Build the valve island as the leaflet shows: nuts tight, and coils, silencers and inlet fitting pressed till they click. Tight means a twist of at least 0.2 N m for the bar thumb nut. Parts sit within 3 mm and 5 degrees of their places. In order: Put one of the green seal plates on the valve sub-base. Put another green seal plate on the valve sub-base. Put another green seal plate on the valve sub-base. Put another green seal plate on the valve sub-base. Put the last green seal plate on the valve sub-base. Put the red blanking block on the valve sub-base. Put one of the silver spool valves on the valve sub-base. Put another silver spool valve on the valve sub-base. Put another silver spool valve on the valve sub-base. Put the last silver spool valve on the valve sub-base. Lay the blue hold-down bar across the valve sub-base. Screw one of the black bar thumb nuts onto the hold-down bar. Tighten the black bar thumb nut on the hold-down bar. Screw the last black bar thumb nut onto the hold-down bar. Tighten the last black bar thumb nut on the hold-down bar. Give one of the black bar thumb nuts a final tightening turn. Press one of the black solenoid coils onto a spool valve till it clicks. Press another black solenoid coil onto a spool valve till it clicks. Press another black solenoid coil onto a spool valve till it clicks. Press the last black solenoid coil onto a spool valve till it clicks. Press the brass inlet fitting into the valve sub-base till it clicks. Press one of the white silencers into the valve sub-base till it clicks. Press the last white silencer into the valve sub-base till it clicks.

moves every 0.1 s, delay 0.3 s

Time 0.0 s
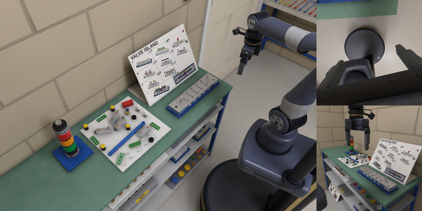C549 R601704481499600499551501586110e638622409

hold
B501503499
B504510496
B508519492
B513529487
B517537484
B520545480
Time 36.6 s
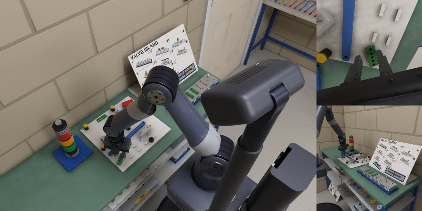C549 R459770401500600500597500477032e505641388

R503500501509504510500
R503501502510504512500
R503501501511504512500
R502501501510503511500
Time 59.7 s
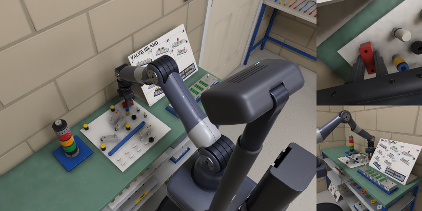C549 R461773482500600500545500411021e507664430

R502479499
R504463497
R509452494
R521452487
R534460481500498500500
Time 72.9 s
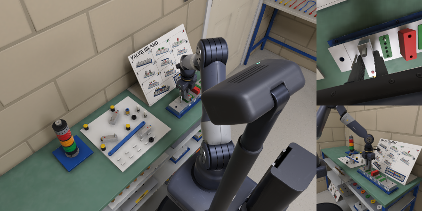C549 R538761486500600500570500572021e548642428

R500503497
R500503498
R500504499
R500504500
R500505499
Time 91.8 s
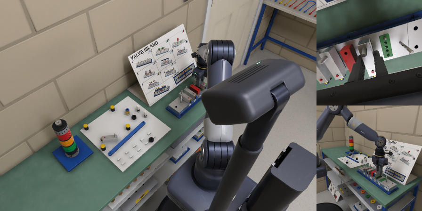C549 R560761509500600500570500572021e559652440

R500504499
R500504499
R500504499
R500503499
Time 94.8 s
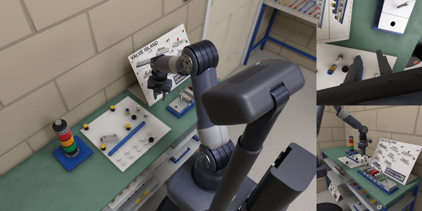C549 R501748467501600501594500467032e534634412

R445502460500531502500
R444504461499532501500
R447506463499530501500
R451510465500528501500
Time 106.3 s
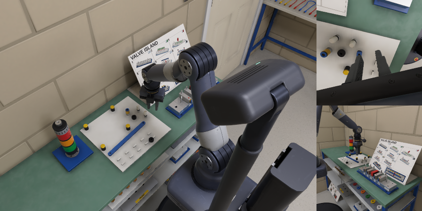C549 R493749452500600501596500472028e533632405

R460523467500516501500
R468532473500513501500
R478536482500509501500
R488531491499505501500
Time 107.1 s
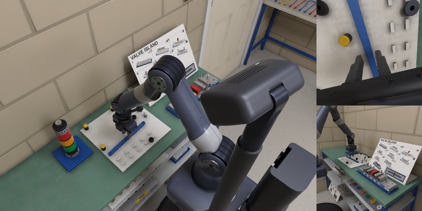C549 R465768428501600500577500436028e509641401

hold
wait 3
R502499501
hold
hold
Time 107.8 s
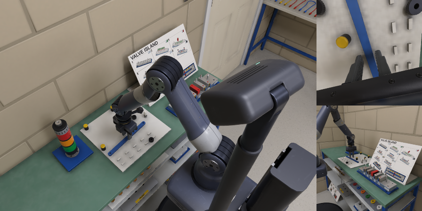C549 R465770428500600500577500436028e508643402

hold
R500505500
R500511500
R500512500
R501509500
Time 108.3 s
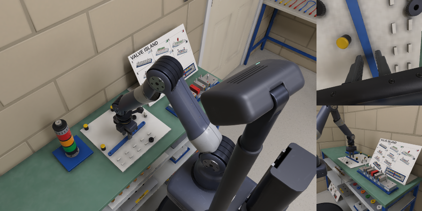C549 R465770428500600500577500436028e508643403

hold
R501501500
hold
hold
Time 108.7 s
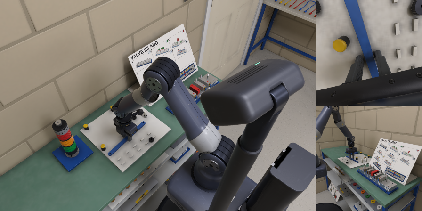C549 R465774428500600500577500436028e505645404

R501499500500501500472
hold
hold
hold
hold
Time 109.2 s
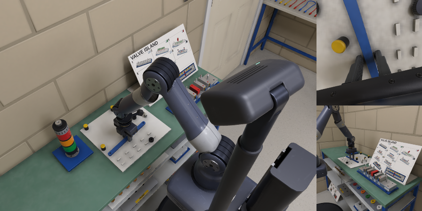C549 R465775428500600500576500435026e505646404

hold
R501489500
R502477501
R506462504
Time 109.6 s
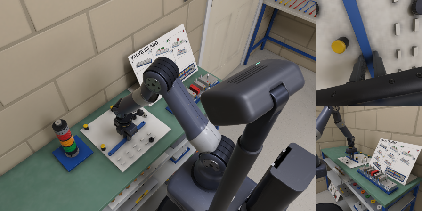C549 R465775428500600500576500435018e505646404

R512453509
R524457519
R536467529500501500500
R545479537
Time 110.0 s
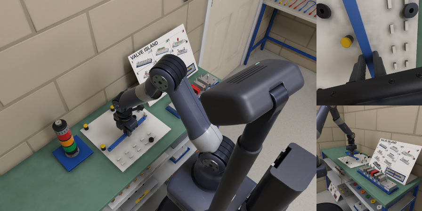C549 R466763429500600500576500435017e511641402

R549488540
R551494542500501499500
R551497542501502499500
R553499544
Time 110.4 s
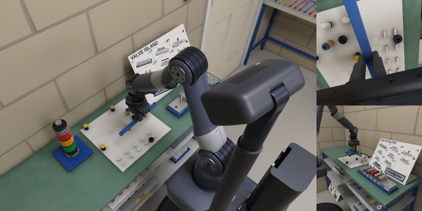C549 R482751442499600500576500435017e525633401

R554500544
R553500544500501499500
R552500543500502499500
R552500544
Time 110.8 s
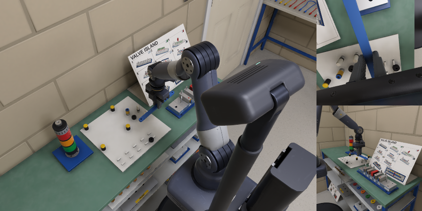C549 R504749461499600500575500433017e535632407

R552501543501501500500
R551501542
R548501540500501499500
R545503537500501499500
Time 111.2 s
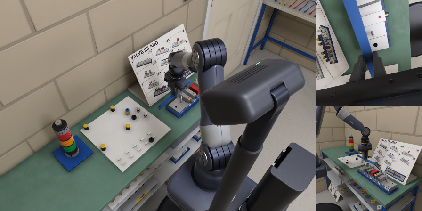C549 R526749480500600500573500432017e543635417

R538505532
R528506523501501500500
R517506513
R507503506
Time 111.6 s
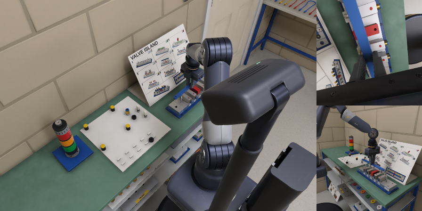C549 R546751496500600500573500431017e552641428

hold
R500500499
hold
hold
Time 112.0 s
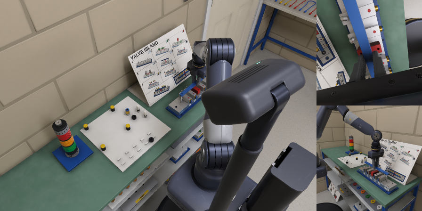C549 R553753502500600500572500431017e556645433

hold
R499499499
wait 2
R500499499
hold
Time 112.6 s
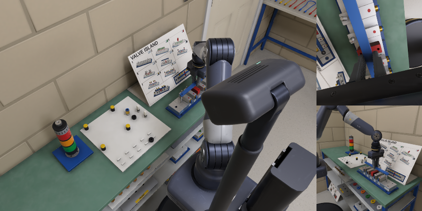C549 R552753502500600500572500431017e555645433

hold
R500500499
R501501499
R501503499
R500504499
R500504499
R500504499
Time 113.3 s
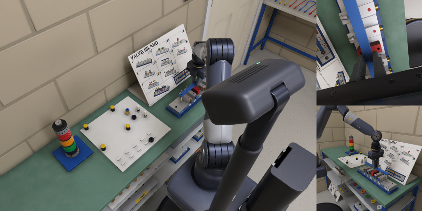C549 R552753501500600500572500431017e555645433

R500505499
R500505499
R500505499
R500505499
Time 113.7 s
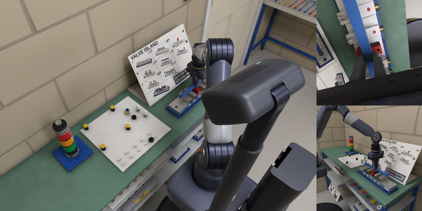C549 R552756501500600500572500431017e555646434

R500505499
R500505499
R500503500
hold
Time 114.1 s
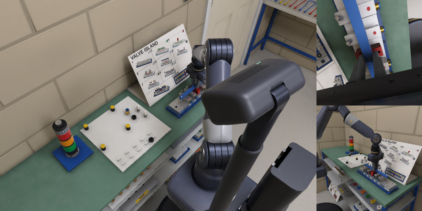C549 R552758501500600500572500431017e555647435

R500499499
hold
hold
R500499499500500500510
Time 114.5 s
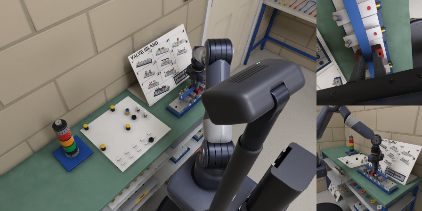C549 R552760501500600500572500431017e555647436

R500499499500500500506
hold
hold
hold
hold
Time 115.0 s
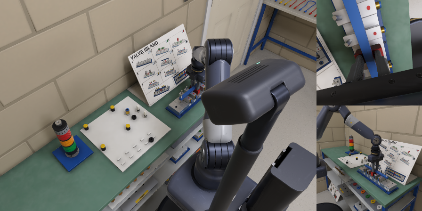C549 R552760501500600500572500431023e555647436

R500491500
R498482498500498500513
R483478490500488500500
R465481481500477499500
R452487475500468499500
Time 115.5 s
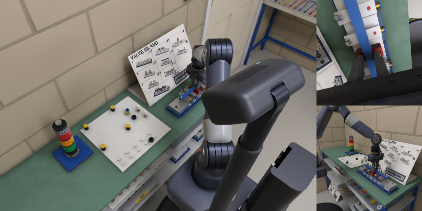C549 R552757501500600500572500431023e555647435

R449493473500464500500
R446497472499463500500
R445498471499462500500
R445500471499462500500
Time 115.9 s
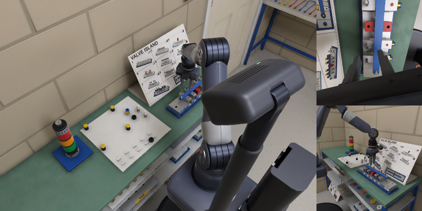C549 R536751493500600500593500462036e549641428

R443500470500461501500
R445500471500462501500
R446500471499463500500
R446503471499463500500
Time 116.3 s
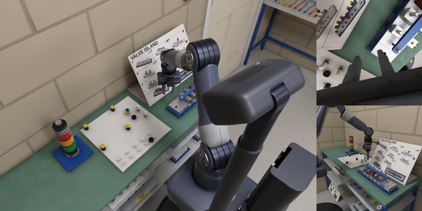C549 R512750481501600500598499519036e539638421

R449507473500465501500
R453513476500467501500
R457519478500470500500
R468527483499478500500
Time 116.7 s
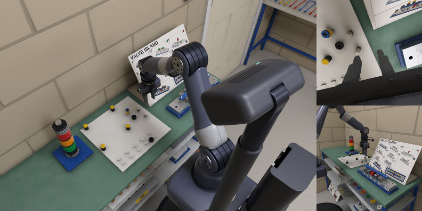C549 R489751468501600500573499569036e528638416

R481531490500487501500
R491528495500493501500
R498519498
R501509500
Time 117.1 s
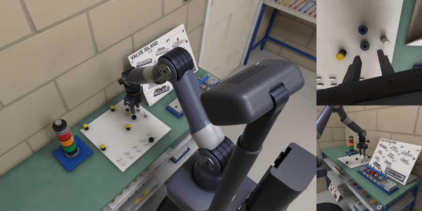C549 R472761460501600500541500591036e517643415

hold
hold
hold
hold
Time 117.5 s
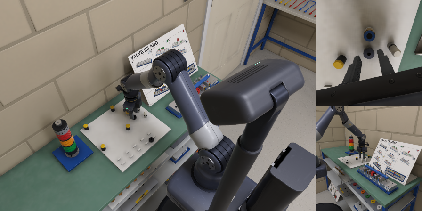C549 R471768459500600500538500593036e513648418

hold
R502499500
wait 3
R499507499
R499513499
R499514499
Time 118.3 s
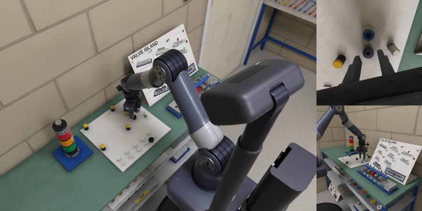C549 R471768459500600500538500593036e513648418

R500511499
R501506499
hold
R501499500
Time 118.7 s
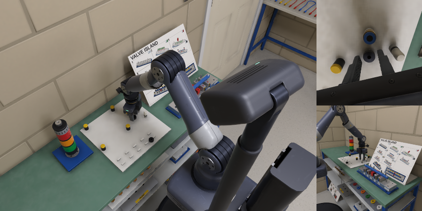C549 R471772459500600500538500593036e511650419

hold
R501500500500500500464
hold
hold
hold
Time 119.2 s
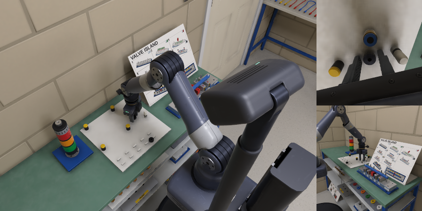C549 R471774459500600500538500593036e510651420

hold
hold
hold
hold
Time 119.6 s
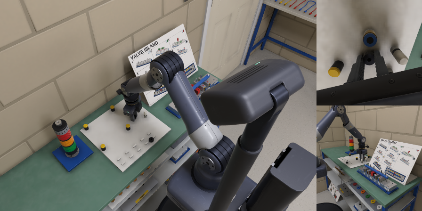C549 R471774459500600500538500593023e510651420

R501489500
R501478500
R503464500500498500500
R508455502500494500500
R523457507500481500500
R537467511500469500500
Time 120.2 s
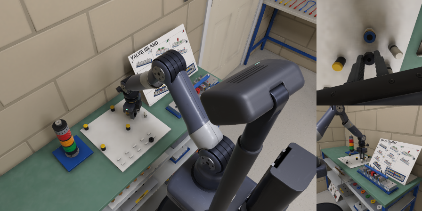C549 R471768459500600500537500593023e512649418

R545477515499462499500
R546487516500460499500
R545494516500459499500
R545496515500459499500
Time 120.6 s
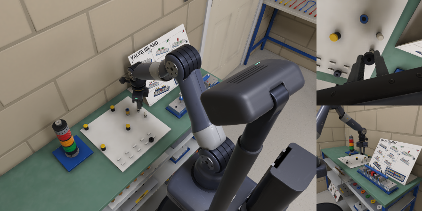C549 R484751464500600500497500600023e526638413

R547498515500458499500
R547499516500458499500
R546500516500459500500
R545501515500460500500
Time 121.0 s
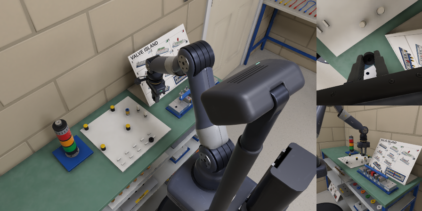C549 R501749470500600500446500584023e533636414

R543503514500461499500
R539504513500464499500
R529505510500473499500
R518506506501483500500
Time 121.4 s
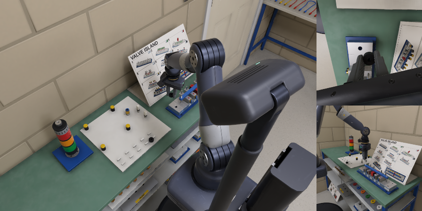C549 R524750477500600500405500531023e543635417

R509504502501492500500
R503501500500498500500
hold
hold
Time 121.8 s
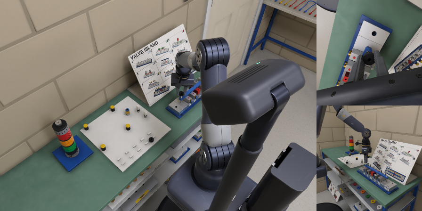C549 R532752480500600500400500503023e547636420

hold
hold
R499500499
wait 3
R501499499
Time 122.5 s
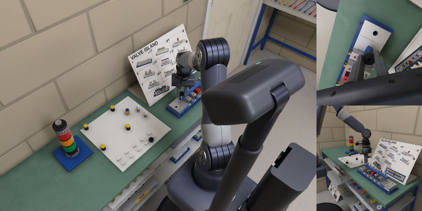C549 R532752480500600500400500503023e547636420

R502499498
R502501498
R501503499
R501505500
R501505500
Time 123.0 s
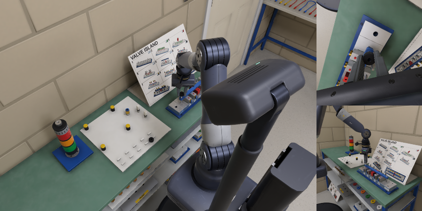C549 R533752480500600500400500503023e547636420

R500505500
R500506499
R500504499
hold
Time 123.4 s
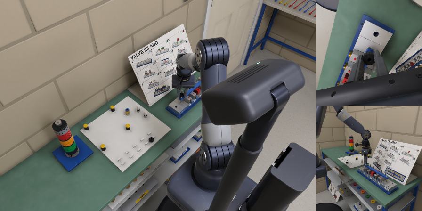C549 R533754480500600500400500503023e547636421

R500501498
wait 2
R500501498500523500500
R500501498500546500500
R500501498500555500500
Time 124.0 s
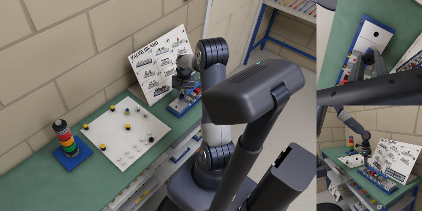C549 R533756480500600500400500503023e546637422

R500501498500557500500
R500501498500556500500
R500501498500556500500
R500501498501556500500
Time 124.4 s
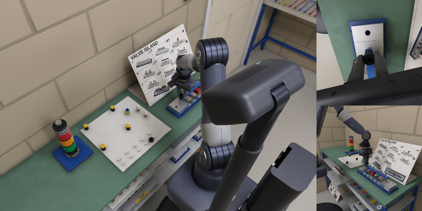C549 R533756480500600500422500562023e546637422

R500501498501556500500
R500501499500556501500
R500501499500556501500
R500501499501556501500
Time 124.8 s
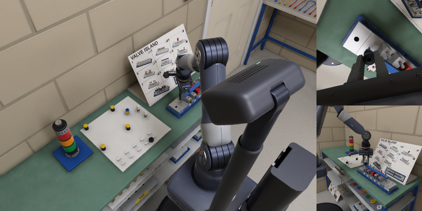C549 R533756480500600500493500600023e546637422

R500501499501557501500
R500501499501557500500
R500501499500556500500
R500501499500556501500
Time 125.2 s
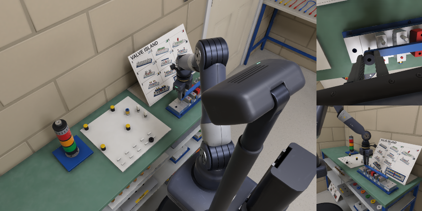C549 R533756480500600500569500572023e546637422

R500501499501555501500
R500501499501556500500
R500501499500557500500
R500501499500557501500
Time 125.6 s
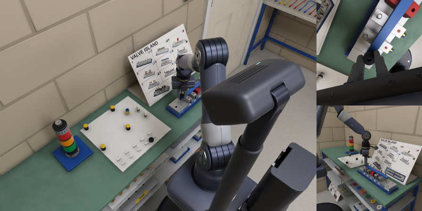C549 R533756480500600500600500498023e546637422

R500501499501556501500
R500501499501557501500
R500500499500557501500
R500500499500556501500
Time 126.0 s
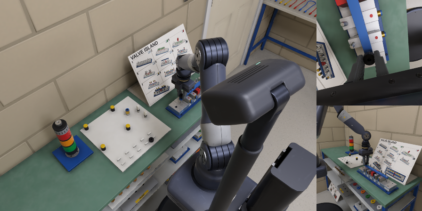C549 R533756480500600500566500425023e546637422

R500500499501555500500
R500500499501556500500
R500500499501556501500
R500500499501556501500
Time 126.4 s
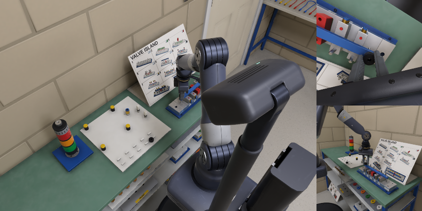C549 R533756480500600500488500401023e546637422

R500500499501552500500
R500500499500532500500
R500500499500512500500
hold
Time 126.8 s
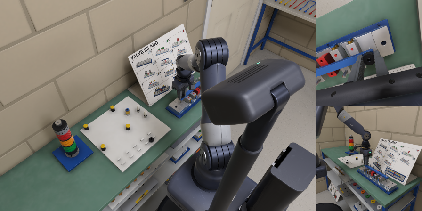C549 R533756480500600500419500442023e546637422

hold
R500500499500500500510
R500500499500500500507
hold
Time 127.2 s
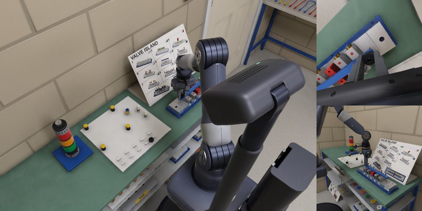C549 R533756480500600500409500458023e546637422

hold
R500500500500496500500
R500500500500476500500
R501499500500455500500
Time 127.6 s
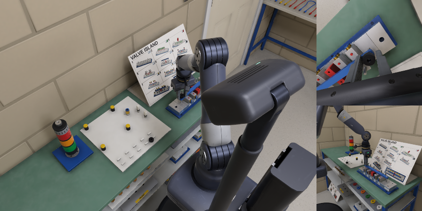C549 R533756480500600500409500458030e546637422

R501499499500445500500
R501499499500443500500
R500499500500443500500
R500499500500444500500
